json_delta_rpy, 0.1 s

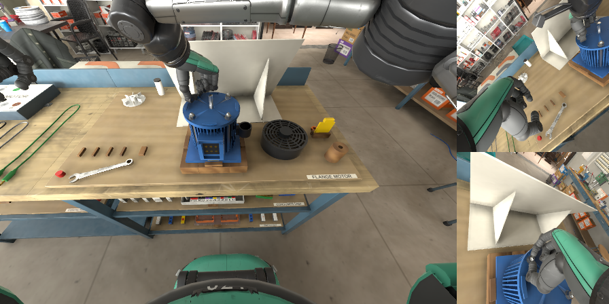R 520 64 177, 0 1 -100, 81 -58 -1, 2, tips 15 34 106, 20 57 109, 7 43 70, -10 40 62, -21 39 57. L 376 329 275, -1 0 -100, -98 17 1, 11, tips 18 -29 107, 17 -66 108, 7 -43 74, -10 -41 66, -21 -39 59. Base. Head -2 43. Camera 143 -3 411, 63 -2 -78, -3 -100 1

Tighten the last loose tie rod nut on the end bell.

{"right": {"position": {"x": 0.2, "y": 0.0, "z": 0.5}, "rotation": {"roll": -0.3, "pitch": 0.0, "yaw": -8.9}, "grip": 0.00, "ring": {"ring_x": 0.1, "ring_y": -0.1, "ring_z": -1.5}, "little": {"little_x": -0.6, "little_y": -1.0, "little_z": -0.8}}}
